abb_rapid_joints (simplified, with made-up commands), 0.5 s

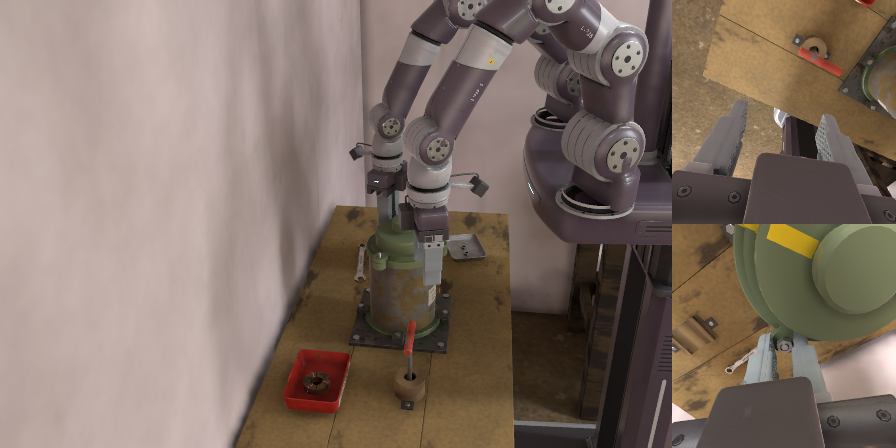R joints -21 34 29 90 1 28 -133, 433 -45 968, -1 0 -100, 45 89 0, 18. L joints 24 6 31 110 0 34 -12, 349 319 1075, -1 0 -100, 20 -98 0, 66. Torso joints 819. Base. Camera 355 1351 1728, 12 -87 -48, -99 -11 -5
T_ROB_R: MoveAbsJ [-20.9,33.7,29.1,89.8,0.6,27.8,-133.0], v10, fine, tool0;
T_ROB_R: g_MoveTo 18.3;
T_ROB_L: MoveAbsJ [24.2,5.7,31.1,109.9,-0.2,33.5,-12.2], v10, fine, tool0;
T_ROB_L: g_MoveTo 65.9;
Set_torso [818.9];
Set_base [0.0,0.0,0.0];

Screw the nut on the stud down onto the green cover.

T_ROB_R: MoveAbsJ [-21.0,33.8,29.1,89.6,0.0,28.0,-114.7], v10, fine, tool0;
T_ROB_R: g_MoveTo 2.7;
T_ROB_L: MoveAbsJ [24.1,5.7,31.1,109.9,-0.2,33.5,-12.2], v10, fine, tool0;
Set_base [0.1,-0.1,0.0];
